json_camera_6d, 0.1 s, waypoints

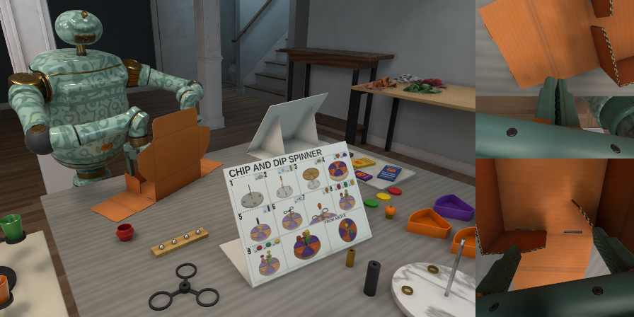R -346 59 1231, 2 92 39, 94 11 -31, 92. L -212 -66 1485, 0 92 39, -92 15 -35, 3. Base. Camera 617, -1 -92 -39
{"right": {"position": [-0.346, 0.059, 1.231], "rotation": [0.330, -0.374, 0.867, 0.944, 0.112, -0.311], "gripper": 0.092}, "left": {"position": [-0.212, -0.066, 1.485], "rotation": [0.383, 0.356, -0.852, -0.924, 0.149, -0.353], "gripper": 0.003}, "base": [0.000, 0.000, 0.000]}

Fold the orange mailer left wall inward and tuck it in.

{"right": {"position": [-0.348, 0.072, 1.237], "rotation": [0.334, -0.371, 0.867, 0.943, 0.132, -0.307], "gripper": 0.094}, "left": {"position": [-0.193, -0.061, 1.507], "rotation": [0.532, 0.330, -0.780, -0.847, 0.211, -0.488], "gripper": 0.003}, "base": [0.000, 0.000, 0.000]}
